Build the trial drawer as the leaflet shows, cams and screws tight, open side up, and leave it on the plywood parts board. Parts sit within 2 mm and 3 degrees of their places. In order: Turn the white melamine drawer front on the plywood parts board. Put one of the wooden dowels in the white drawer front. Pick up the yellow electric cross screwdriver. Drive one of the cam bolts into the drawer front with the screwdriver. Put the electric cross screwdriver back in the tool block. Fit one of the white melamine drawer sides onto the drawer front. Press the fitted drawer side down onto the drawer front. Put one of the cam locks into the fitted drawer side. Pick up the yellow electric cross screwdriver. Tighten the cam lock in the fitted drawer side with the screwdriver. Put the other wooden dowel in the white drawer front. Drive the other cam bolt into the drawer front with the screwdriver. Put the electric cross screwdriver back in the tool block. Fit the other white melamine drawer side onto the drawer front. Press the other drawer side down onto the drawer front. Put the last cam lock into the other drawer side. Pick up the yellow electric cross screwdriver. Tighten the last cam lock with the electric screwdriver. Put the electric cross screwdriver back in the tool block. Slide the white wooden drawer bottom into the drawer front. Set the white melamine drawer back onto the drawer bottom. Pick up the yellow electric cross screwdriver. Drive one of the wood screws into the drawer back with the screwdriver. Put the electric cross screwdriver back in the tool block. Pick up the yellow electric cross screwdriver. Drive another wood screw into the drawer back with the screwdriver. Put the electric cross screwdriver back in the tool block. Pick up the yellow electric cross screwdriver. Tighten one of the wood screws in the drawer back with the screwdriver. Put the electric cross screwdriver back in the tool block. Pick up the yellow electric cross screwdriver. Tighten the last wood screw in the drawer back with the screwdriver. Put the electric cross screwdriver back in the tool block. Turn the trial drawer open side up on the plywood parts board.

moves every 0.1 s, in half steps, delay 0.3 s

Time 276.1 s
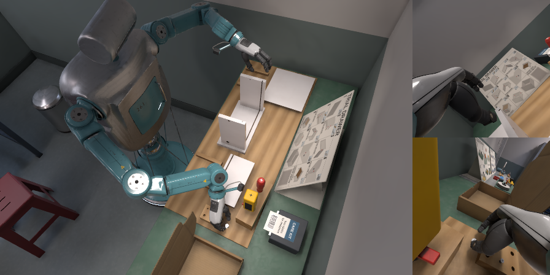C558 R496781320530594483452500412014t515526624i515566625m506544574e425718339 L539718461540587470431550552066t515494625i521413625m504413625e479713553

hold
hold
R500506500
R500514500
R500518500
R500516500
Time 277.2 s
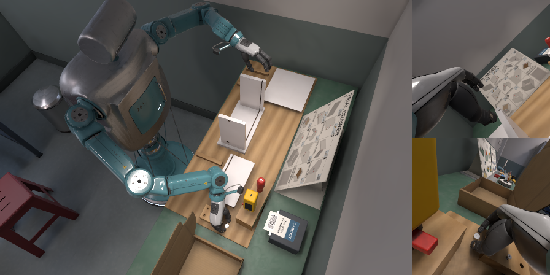C558 R496787320530594483452500412014t515526624i515566625m506543574e425722342 L539718461540587470431550552066t515494625i521413625m504413625e479713553

Rt500504500i500496500
Ri500496500
Rt500504500i500495500
Ri500495500
Rt500503500i501495500
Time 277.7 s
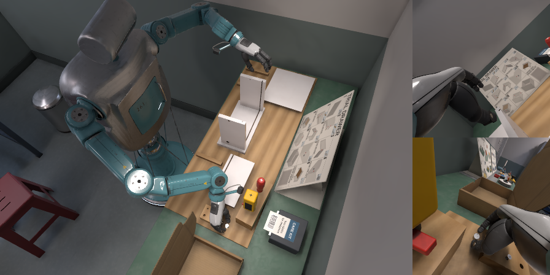C558 R496787320530594483452500412010t515529624i515564625m506543574e425722342 L539718461540587470431550552066t515494625i521413625m504413625e479713553

Rt500503500i501495500
Rt500503500i501495500
Rt500501500i500497499
Rt500505498i500494497m500500497
hold
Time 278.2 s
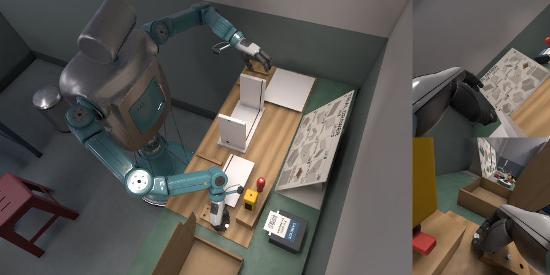C558 R496787320530594483452500412004t515532624i516559626m506543574e425722342 L539718461540587470431550552066t515494625i521413625m504413625e479713553

Rt500508498i501494498m500500497
R500502500t500505499i500496499m500500497
R500500500m500500497
R500492500i501495499m500500497
R501484498i501496499m500500497
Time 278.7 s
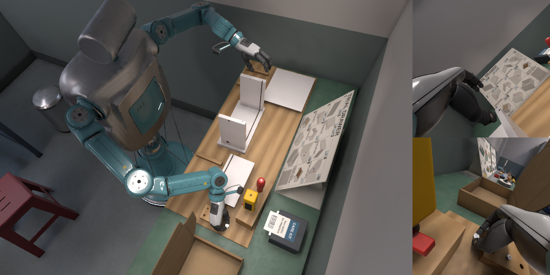C558 R495787320530594483452500412003t515533624i516557625m506544571e425722341 L539718461540587470431550552066t515494625i521413625m504413625e479713553

R501480498
R500472503m500500499
R500446510500496500500i500496499e496470482
R499428526500490500500t501504499m500500501e491462474
R493438551500480500500
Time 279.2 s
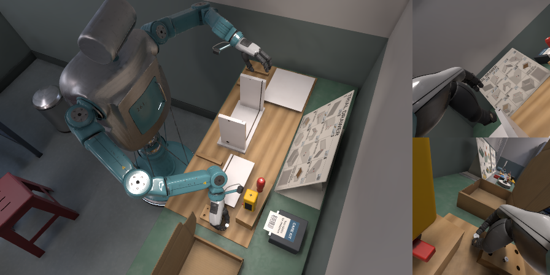C558 R495784320530594483452500412003t515533624i516557625m506544567e424721340 L539718461540587470431550552066t515494625i521413625m504413625e479713553

R489460573502470501500
R486476581502464501500t501505499i501495498
R480490579500460500500t501506499i501494498m500500499
R475502573500458500500m500500498
R474510567502458501500t500507498i501494498e479498485
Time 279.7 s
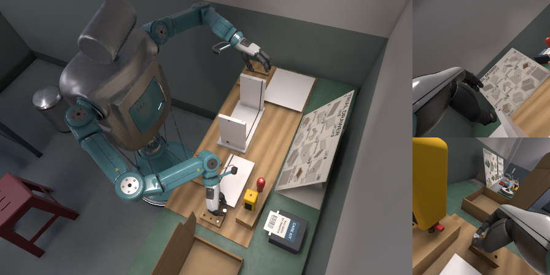C558 R494770333533594489468500405004t516533624i516557626m506544568e421715335 L539718461540587470431550552066t515494625i521413625m504413625e479713553

R476510564502458501500m500500498
R476510564500458500500m500500498
R475512563500458500500t501506499
R475510563502458501500t500505499i500495499
R475510563502458501500t500504499i500496499m500500501e489498492
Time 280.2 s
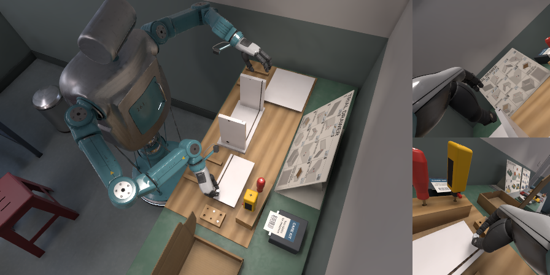C558 R488771352534594502506500400003t516533624i516557625m506544566e416714331 L539718461540587470431550552066t515494625i521413625m504413625e479713553

R476510564500458500500m500500502e492496494
R476510564500458500500
R477514560502460501500m500500502
R481532548502468501500
R488546533500478500500
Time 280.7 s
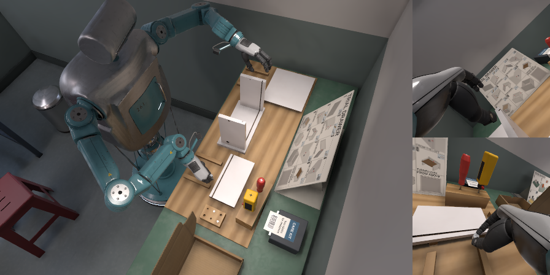C558 R481773370531594514544499410003t515533624i516557626m506544566e412715329 L539718461540587470431550552066t515494625i521413625m504413625e479713553

R496548517
R498536503500496500500e499514504
R500520500e502502501
hold
R500500500
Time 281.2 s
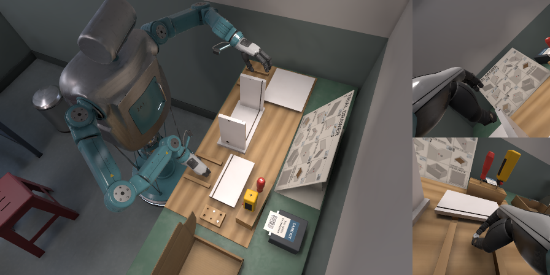C558 R477783379527594521562500421003t515533624i516557626m506544568e410720330 L539718461540587470431550552066t515494625i521413625m504413625e479713553

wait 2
R500506500
R500510500
R500514500
R500514500
hold
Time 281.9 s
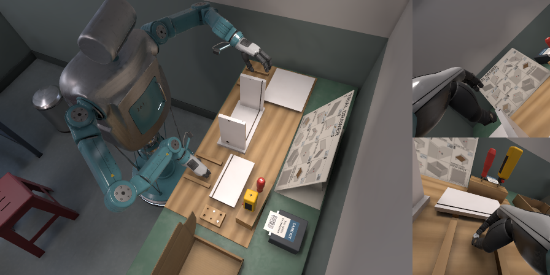C558 R477785379527594521562500422003t515533624i516557626m506544568e410720330 L539718461540587470431550552066t515494625i521413625m504413625e479713553

hold
hold
Rt500502500i500498500
Rt500501500i500499500
Rt500499500i500501500
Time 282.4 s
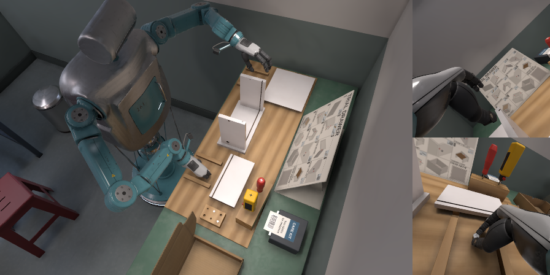C558 R477787379527594521562500422003t515533624i516557626m506544568e410722330 L539718461540587470431550552066t515494625i521413625m504413625e479713553

Rt500498500i500502500
Rt500497500i500503500
Rt500497500i499503500
Rt500493500i499509500m500500502
Rt500496500m500499504
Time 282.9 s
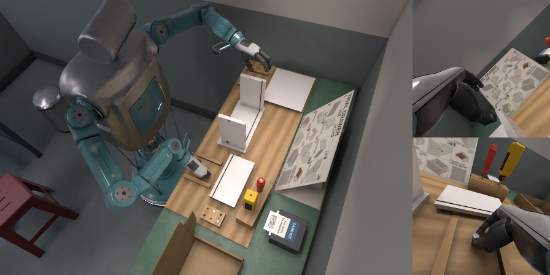C558 R477787379527594521562500422006t515531625i516558626m506544568e410722330 L539718461540587470431550552066t515494625i521413625m504413625e479713553

hold
Rm500499503
Rm500500502
Rm500500502
hold
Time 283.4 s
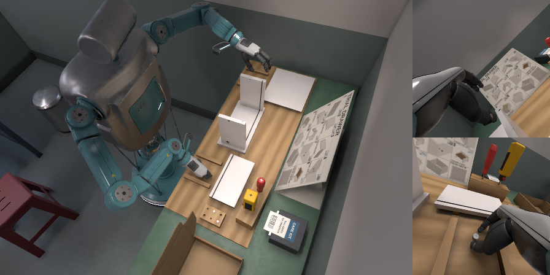C558 R477787379527594521562500422015t515525625i515567626m506543571e410722330 L539718461540587470431550552066t515494625i521413625m504413625e479713553

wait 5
R500496500
R500488500
R502478501493496510500
R505470503480488525500
R507472507467480536500e566458528
R509480509460480535500e574462541
